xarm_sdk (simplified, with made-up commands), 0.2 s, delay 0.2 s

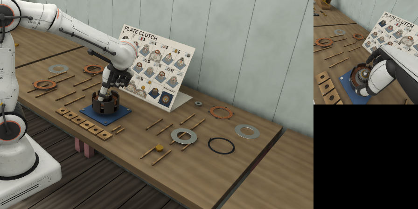R 495 39 102, -19 27 -94, 81 59 0, 66, tips 21 6 177, 21 127 178, 9 61 104, -14 57 92, -30 56 82. Base. Camera -289 -957 802, 64 57 -51, 70 -71 7
arm.set_servo_cartesian([495.1, 39.2, 102.1, -180.0, -19.3, 125.9])
arm.set_gripper_position(413)
arm.move_thumb(21.0, 6.5, 176.8)
arm.move_index(21.2, 126.5, 178.3)
arm.move_middle(9.0, 61.3, 104.0)
arm.move_ring(-13.9, 57.2, 91.7)
arm.move_little(-30.1, 55.6, 82.4)
base.move(0.0, 0.0, 0.0)

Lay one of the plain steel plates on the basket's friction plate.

arm.set_servo_cartesian([507.8, 4.9, 117.0, -180.0, -19.7, 124.4])
arm.set_gripper_position(388)
arm.move_thumb(21.0, 9.5, 176.8)
arm.move_index(21.1, 123.3, 178.3)
arm.move_middle(9.0, 62.0, 106.0)
arm.move_ring(-13.9, 57.2, 93.7)
arm.move_little(-30.3, 56.2, 84.3)
base.move(0.0, 0.1, 0.0)
